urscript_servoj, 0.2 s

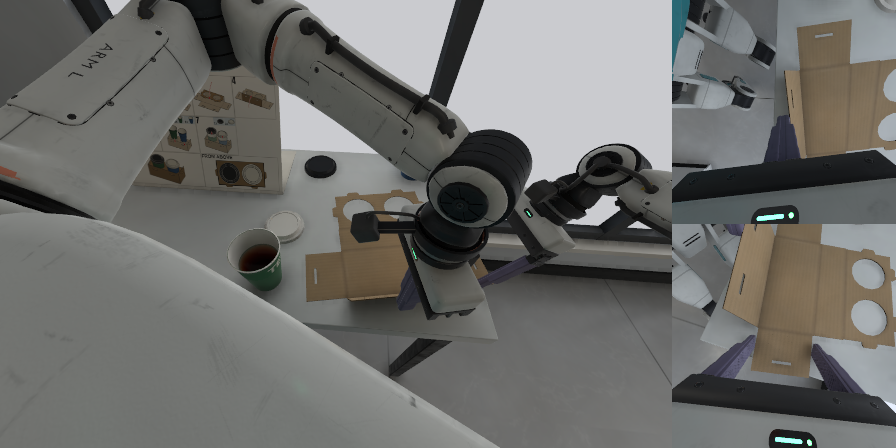R joints 81 25 -92 67 -67 79 -87, 496 -65 16, -27 38 -88, 81 58 0, 105. L joints 106 16 -103 117 100 -75 45, 320 13 80, 0 -1 -100, 80 60 -1, 0. Torso joints 288. Base. Head 30 52. Camera 135 38 471, 54 31 -79, 50 -87 0
servoj([1.4184, 0.4298, -1.5996, 1.1776, -1.1744, 1.3850, -1.5204]) # right
rq_move(46) # right
servoj([1.8480, 0.2717, -1.8049, 2.0420, 1.7465, -1.3057, 0.7888]) # left
rq_move(255) # left
set_torso([0.288])
set_base([0.000, 0.000, 0.0000])
set_head([0.5237, 0.9046])

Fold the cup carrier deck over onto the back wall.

servoj([1.4184, 0.4233, -1.5991, 1.1707, -1.1717, 1.3973, -1.5373]) # right
rq_move(58) # right
servoj([1.8719, 0.3181, -1.7800, 2.0156, 1.7841, -1.3492, 0.7161]) # left
rq_move(231) # left
set_head([0.5216, 0.9042])
